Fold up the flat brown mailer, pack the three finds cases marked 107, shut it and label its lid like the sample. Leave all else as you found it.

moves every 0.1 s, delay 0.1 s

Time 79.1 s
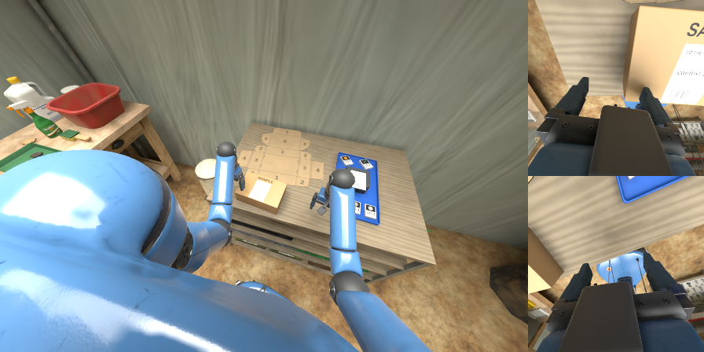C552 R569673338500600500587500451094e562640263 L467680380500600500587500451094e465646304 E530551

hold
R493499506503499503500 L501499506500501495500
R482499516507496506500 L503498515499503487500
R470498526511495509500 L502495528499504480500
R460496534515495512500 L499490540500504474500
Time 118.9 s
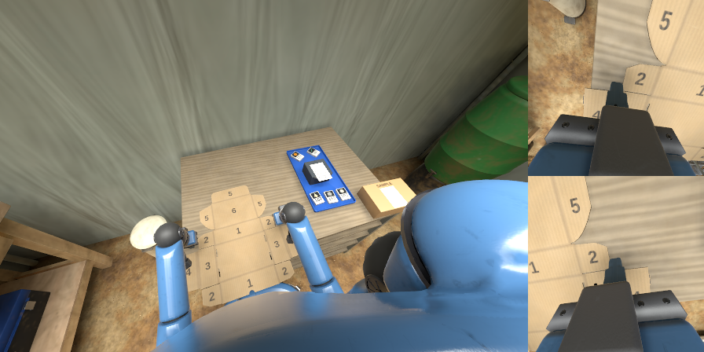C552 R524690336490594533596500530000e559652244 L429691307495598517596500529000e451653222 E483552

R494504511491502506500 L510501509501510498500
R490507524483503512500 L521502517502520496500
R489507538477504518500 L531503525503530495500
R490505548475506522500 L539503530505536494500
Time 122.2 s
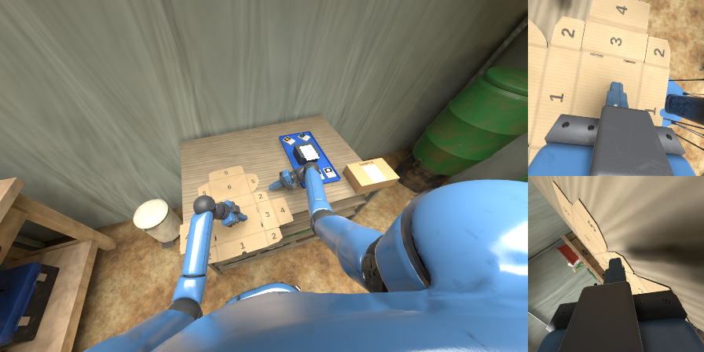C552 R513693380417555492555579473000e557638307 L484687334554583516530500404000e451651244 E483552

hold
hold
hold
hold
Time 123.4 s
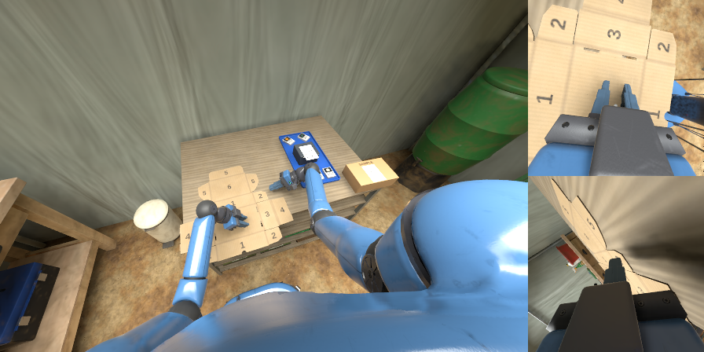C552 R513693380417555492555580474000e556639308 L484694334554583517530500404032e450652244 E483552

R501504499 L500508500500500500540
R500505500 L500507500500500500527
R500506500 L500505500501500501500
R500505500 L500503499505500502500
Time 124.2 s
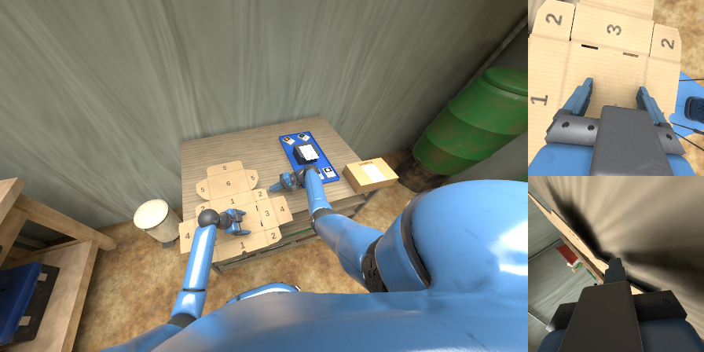C552 R513696381417555493554580474000e556638310 L484697334549581532529519406081e450653238 E483552

R492503498 L500502499512500504500
R485502496 L500502500506500502500
R480501495 L499503500
R479500494
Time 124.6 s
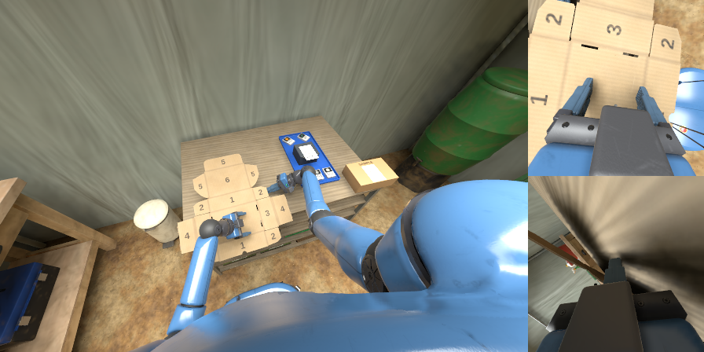C552 R508697379417555493555580474000e555639308 L484696333545578543528534410080e450653229 E483552

R483498494
R491487493
R499476491
R502474491
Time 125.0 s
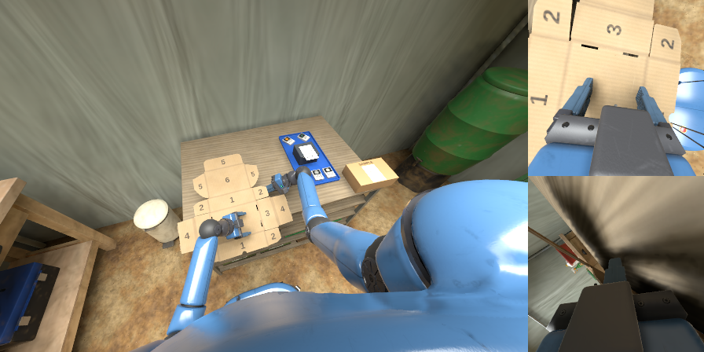C552 R502693376417555493555579474000e552642303 L484696333546578543528534410080e450653228 E483552

R502477494
R498480494
R494482494
R488488495 L499504501495500499500
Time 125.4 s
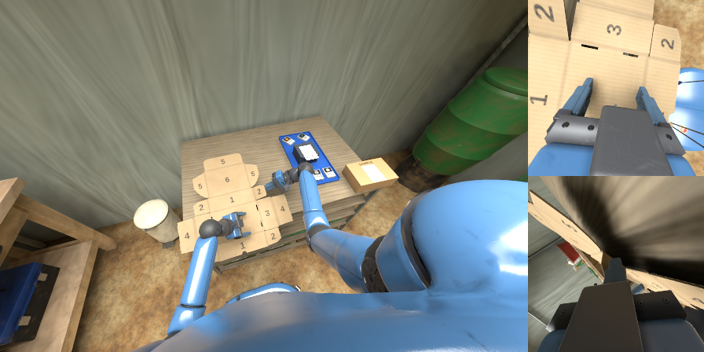C552 R502683372417555493555579474000e552645298 L484696333546578543528534410080e450653228 E483552

R482495498 L499504501490500498500
R478506500 L499505502486500497500
R476514501 L499506502483500495500
R476520501 L499506502482500495500
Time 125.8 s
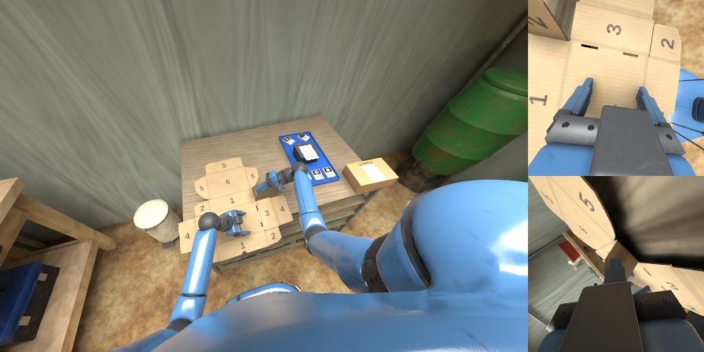C552 R495682371417555493555579474000e550645296 L484697334548581533529521407080e450653235 E483552

R476522500 L499506502483500496500
R480518497 L499505501490500497500
R484513496
R488511496 L500505499
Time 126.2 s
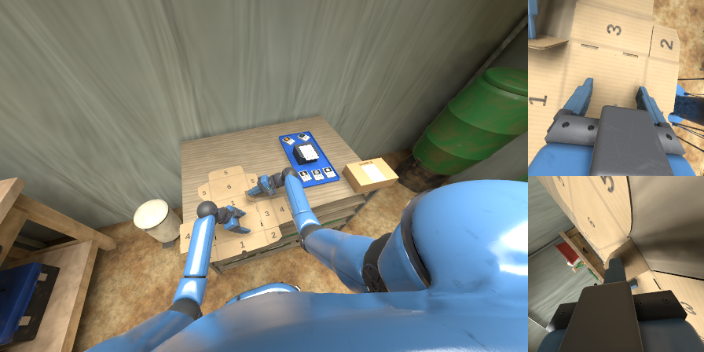C552 R484691371417555492555580474000e547644298 L484697334555582515529498404080e450652246 E483552

R491510497
R494510499
R495509499
R496506500
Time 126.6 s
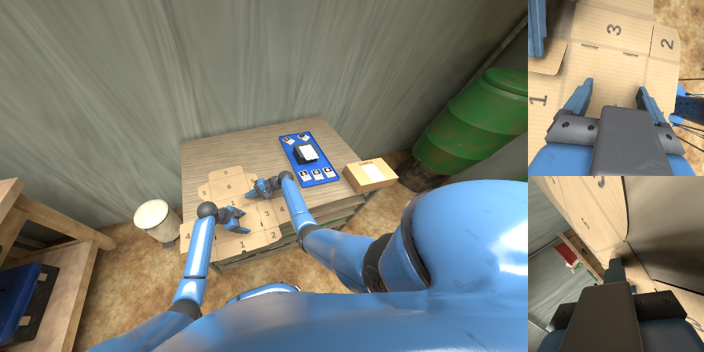C552 R481695370417555493555580474000e545644298 L484697334554582516529499404080e450652245 E483552

R497504500
hold
R498502500
R501493501
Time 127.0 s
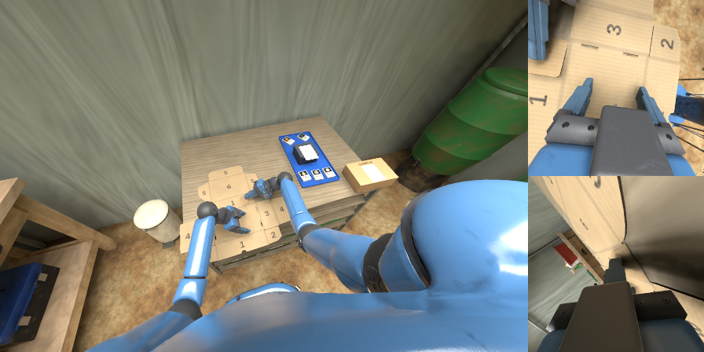C552 R480696370417555493554580474000e545644298 L483697335554583516530499405080e450652246 E483552

R507483503
R521475508
R535473512
R546477517
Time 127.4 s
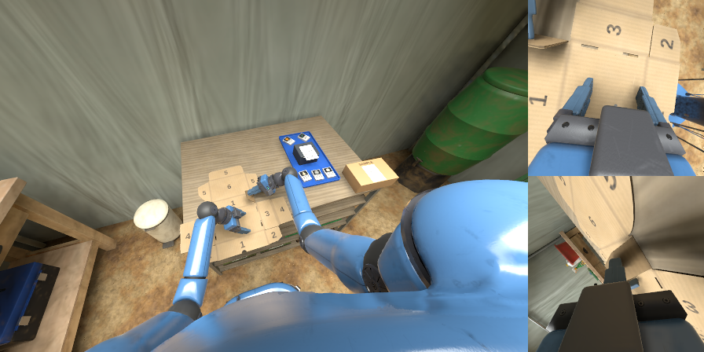C552 R487688372417555493555580474000e547645298 L484697335554582516529499404080e450652245 E483552

R549483519
R532491513
R510498504
hold
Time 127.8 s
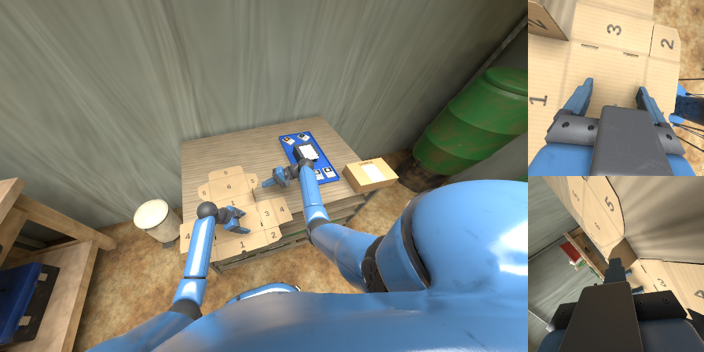C552 R503681377416555493554580474000e552642302 L483697334554583516530499404080e450652245 E483552

hold
hold
R501507487507496495500 L500500499499500501460
R502514470515491490500 L499496500500499501460
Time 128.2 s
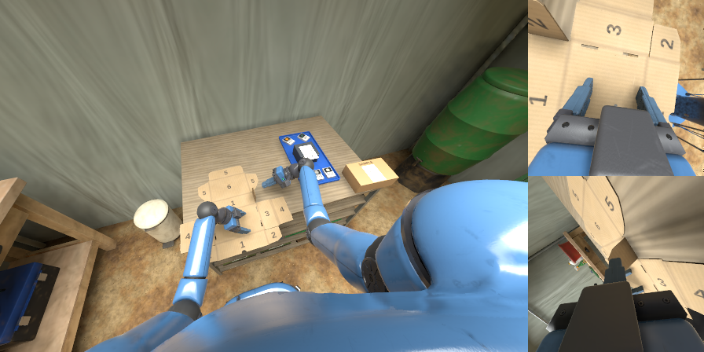C552 R503682377417556493556579476000e553642302 L484697334554583516530499404080e450652245 E483552

R503516454521488487500 L498491506501494499460
R505514444525486485500 L496489512501490497462
R506509440525485486500 L494492518501492497500
R506503441525485488500 L493497523
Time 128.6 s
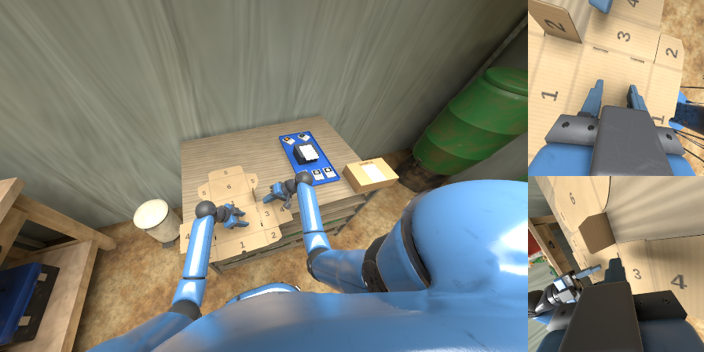C552 R505688355432573500573568513000e552651280 L482694338554581522539500408040e450652245 E483552

R505500441525485490500 L494503520
R504497442525484493500 L496506512
R502495443526482495500 L498507505
R499497443527480496500 L500508501
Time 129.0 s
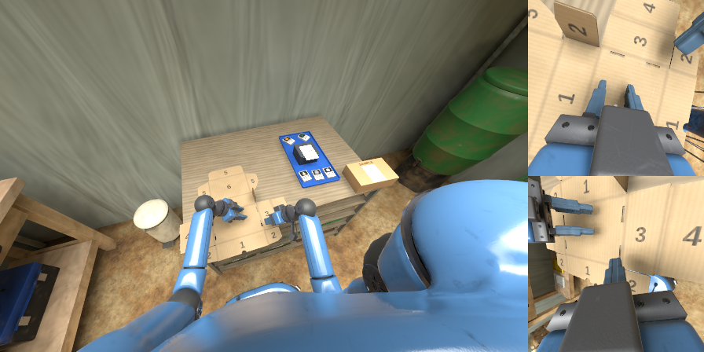C552 R508688328441579515572544554000e555653245 L480696345554581523540499408036e450650251 E483552

R495507447527478497500 L500508499
R493519454526478498500 L500506499
R494532467522481498500 L500508499
R494539481517486498500 L500510499
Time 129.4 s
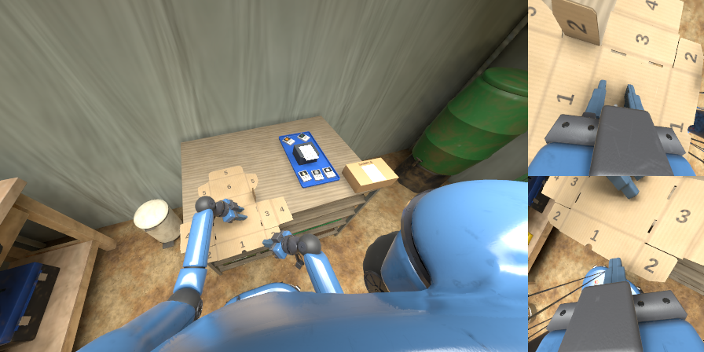C552 R505693307437573527551512585000e565643218 L480697346554580524540500408036e449650253 E483552

R491534496510492499500
R490524507
R493513508
hold
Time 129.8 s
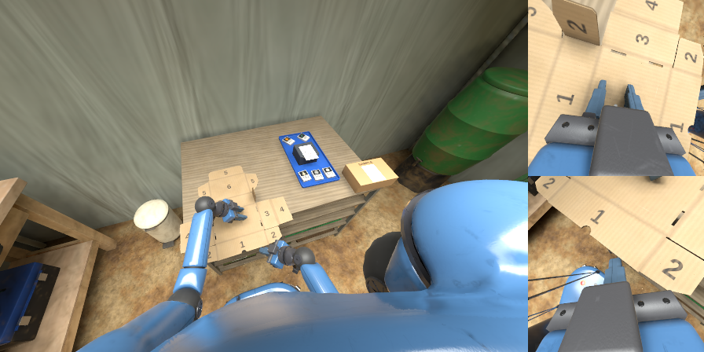C552 R502706306435570530542500591000e571642218 L480697346555580524540500408036e449650252 E483552

hold
hold
R496495507
R493489512
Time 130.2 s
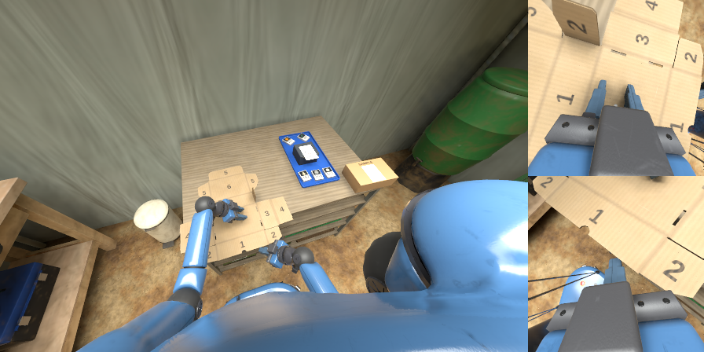C552 R502706306436571530542500591000e571642219 L480697346555580524540500408036e449650253 E483552

R493481513
R492473514
R491470516
R492471518
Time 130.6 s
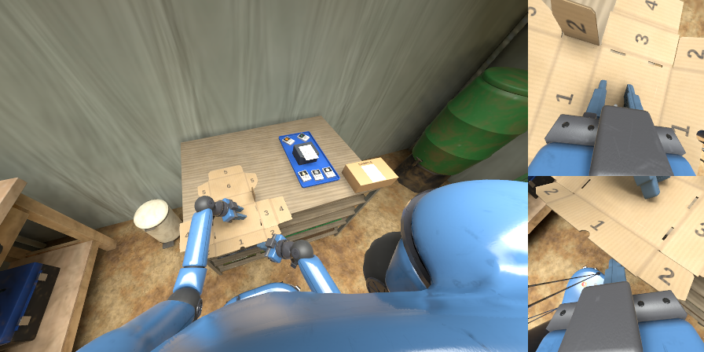C552 R499697310436571529542500591000e570643221 L479697347554580524540501408034e449650253 E483552

R492475522
R491479525500500500500 L502510497
R490485529
R490491532
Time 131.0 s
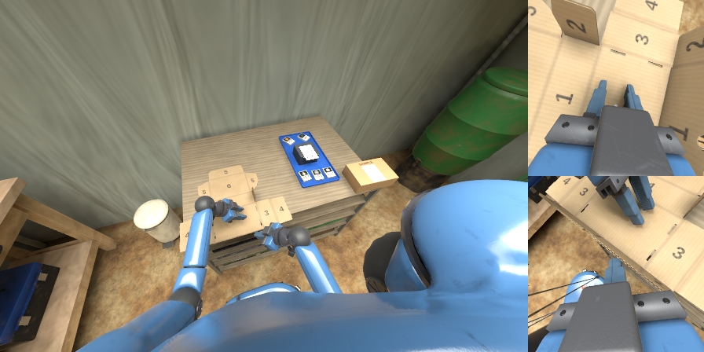C552 R496688318436571529542500591000e567647227 L480697346555580524540501408035e449650253 E483552

R490500532
R490506531
R492510526
R495511520
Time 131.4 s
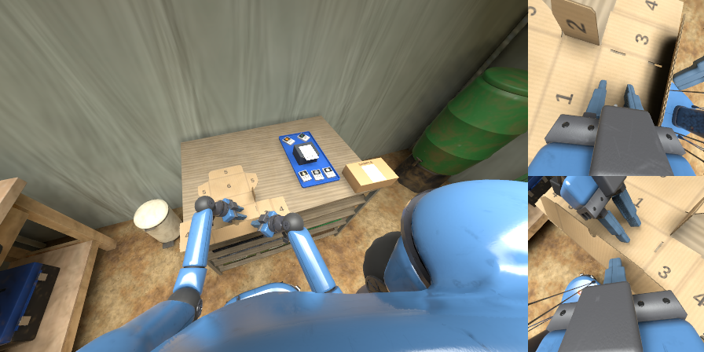C552 R492689330436571529541501591000e561651239 L480697347554580524540501408035e449650253 E483552

R497506513
R499502507
R504498499
R510494491501501500500
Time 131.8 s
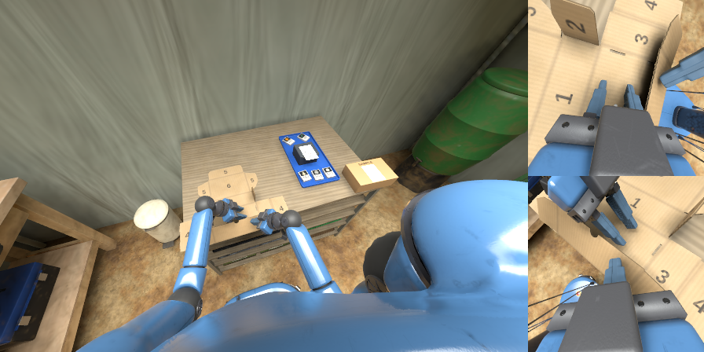C552 R492691333436571528541501591000e559652243 L480697347554580525540501408034e449650253 E483552

R518492481500502498500
R525492474497503496500
R530498474493507490500
R534505479489512485500
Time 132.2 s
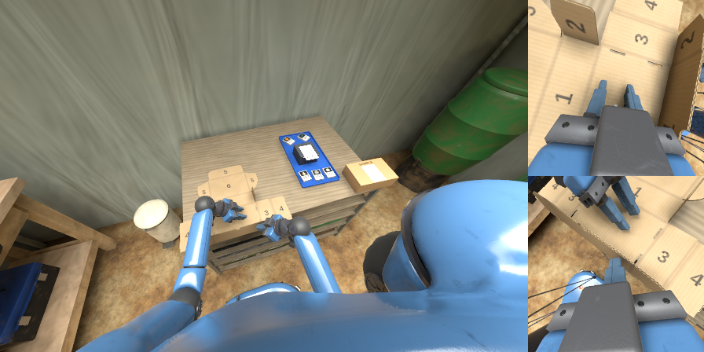C552 R501687323440575529545501589000e562649233 L480697347554580525540501408034e449650253 E483552

R535512489488515483500
R532516499489515483500
R526516505491512485500
R519513508494509489500
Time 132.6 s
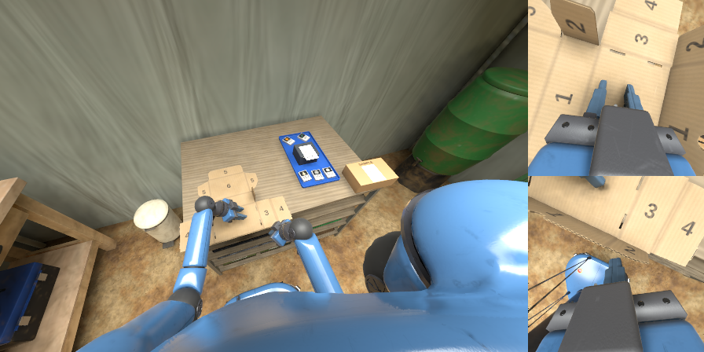C552 R515692319466591525563502578000e564648230 L480697347554580524540501408034e449650253 E483552

R510507506497505494500
R503503503
R500501501
hold
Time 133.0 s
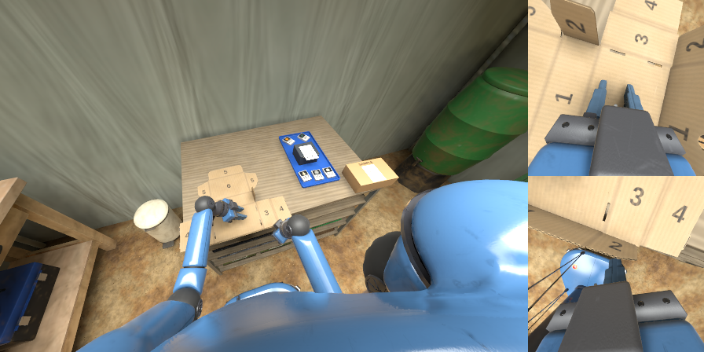C552 R518695321475594523568500574000e563649234 L480697346554580524540501408034e449650253 E483552

R500500502
R498501508
R497501515
R495498521
R494495524499499500500
